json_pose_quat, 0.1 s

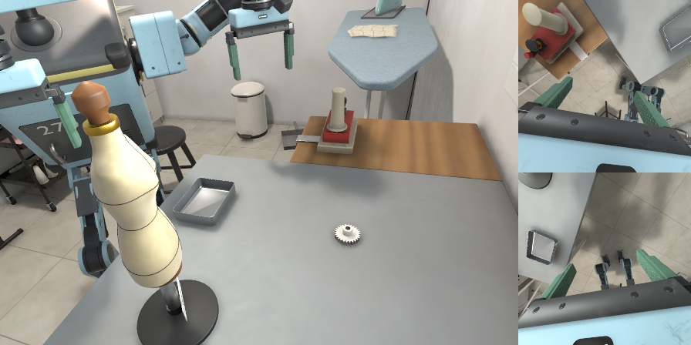R 498 6 192, 0 0 -100, 0 -100 0, 110. L 356 438 193, 0 0 -100, 0 -100 0, 110. Base. Camera 1033 198 410, -79 24 -56, 35 93 -10
{"right": {"position": [0.498, 0.006, 0.192], "rotation": [0.000, 1.000, 0.000, 0.000], "gripper": 0.110}, "left": {"position": [0.356, 0.438, 0.193], "rotation": [0.000, -1.000, 0.000, 0.000], "gripper": 0.110}, "base": [0.000, 0.000, 0.000]}

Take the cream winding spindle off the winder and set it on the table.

{"right": {"position": [0.499, 0.005, 0.192]}, "left": {"position": [0.356, 0.437, 0.194]}, "base": [0.001, 0.021, -0.064]}
